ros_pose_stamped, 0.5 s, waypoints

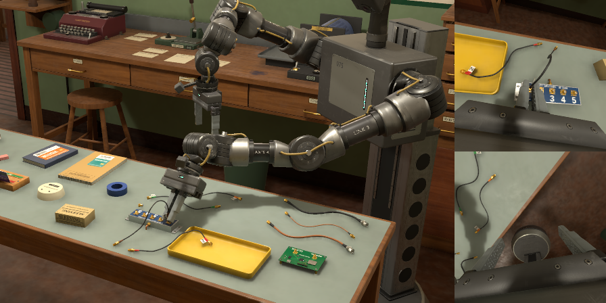R 577 -124 151, 0 0 -100, 0 -100 0, 110. L 818 161 38, 59 34 -73, 51 -86 1, 7. Camera 1332 1505 849, -42 -82 -40, -89 45 2
right_pose: {position: {x: 0.5772, y: -0.1238, z: 0.1512}, orientation: {x: 1.000, y: 0.000, z: -0.001, w: 0.000}}
right_gripper: {position: 0.1100}
left_pose: {position: {x: 0.8178, y: 0.1611, z: 0.0377}, orientation: {x: -0.897, y: -0.250, z: -0.353, w: 0.092}}
left_gripper: {position: 0.0073}

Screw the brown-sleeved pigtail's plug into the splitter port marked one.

right_pose: {position: {x: 0.5764, y: -0.1231, z: 0.1522}, orientation: {x: 1.000, y: 0.000, z: 0.000, w: 0.000}}
left_pose: {position: {x: 0.8174, y: 0.1621, z: 0.0385}, orientation: {x: -0.920, y: 0.127, z: -0.366, w: -0.054}}
left_gripper: {position: 0.0000}
